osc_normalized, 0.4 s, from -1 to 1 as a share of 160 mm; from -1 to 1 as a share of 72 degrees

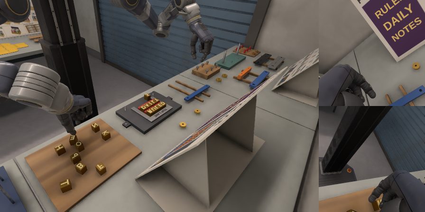R 323 -201 918, 0 2 -100, -69 72 1, 15, tips 15 26 124, 15 68 125, 7 43 74, -10 40 66, -22 39 60. L 410 324 1024, 0 0 -100, -100 1 0, 10, tips 15 -29 124, 15 -64 125, 6 -43 74, -10 -40 66, -21 -39 60. Base. Camera 771 -351 1305, -51 62 -59, 75 66 5

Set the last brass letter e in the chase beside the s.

[0.003, -0.080, -0.087, -0.005, -0.002, 0.081, 0.69, 0.000, 0.000, 0.000, 0.000, 0.000, 0.000, 0.000, 0.000, 0.000, 0.000, 0.000, 0.000, 0.000, 0.000, 0.000, 0.000, 0.000, 0.000, 0.000, 0.000, 0.000, 0.80, 0.000, 0.000, 0.000, 0.000, 0.000, 0.000, 0.000, 0.000, 0.000, 0.000, 0.000, 0.000, 0.000, 0.000, 0.000, 0.000, 0.000, 0.000]
